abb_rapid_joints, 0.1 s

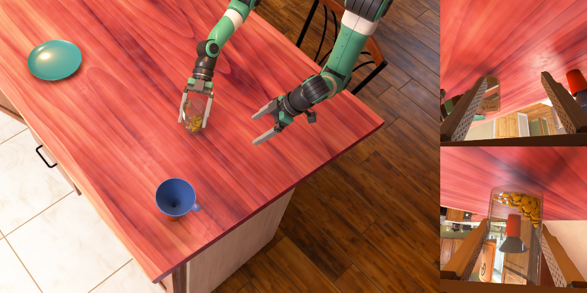R joints 6 -34 114 44 -28 -54, 291 -151 66, 84 24 -48, -29 96 -3, 68. L joints -7 -4 137 -151 110 139, 268 58 154, 25 -48 -84, 89 45 1, 80. Torso joints 441. Base. Camera 1049 264 1355, -48 -19 -86, -47 88 6
T_ROB_R: MoveAbsJ [6.2,-33.5,114.0,44.3,-28.2,-53.6], vmax, fine, tool0;
T_ROB_R: g_MoveTo 67.7;
T_ROB_L: MoveAbsJ [-6.7,-3.8,136.9,-151.3,110.3,138.8], vmax, fine, tool0;
T_ROB_L: g_MoveTo 80.0;
Set_torso [440.6];
Set_base [0.0,0.0,0.0];

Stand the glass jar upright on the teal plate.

T_ROB_R: MoveAbsJ [18.9,-31.6,114.7,41.1,-30.6,-51.9], vmax, fine, tool0;
T_ROB_R: g_MoveTo 58.1;
T_ROB_L: MoveAbsJ [-6.5,-3.8,136.8,-151.4,110.2,138.5], vmax, fine, tool0;
Set_base [0.0,0.2,0.0];
